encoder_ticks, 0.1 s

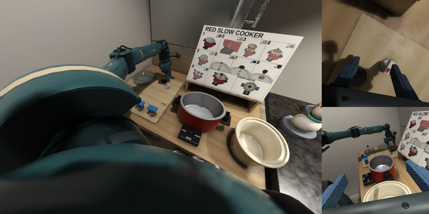R joints 59 27 -13 69 -64 103 -57, 521 -168 341, -17 97 -18, 99 17 0, 110. L joints 72 56 -72 42 -84 79 -71, 548 529 71, 17 -22 -96, -81 -59 0, 58. Torso joints 458. Base. Head 50 49. Camera 80 60 504, 42 51 -75, 77 -64 0
2714,2353,1905,2830,1325,3218,1398,110,2870,2687,1227,2525,1096,2947,1238,58,458,0,0,2048,2619,2601

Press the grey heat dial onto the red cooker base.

2714,2353,1905,2830,1324,3218,1397,110,2870,2723,1201,2643,1056,2960,1298,58,458,0,0,2048,2619,2601
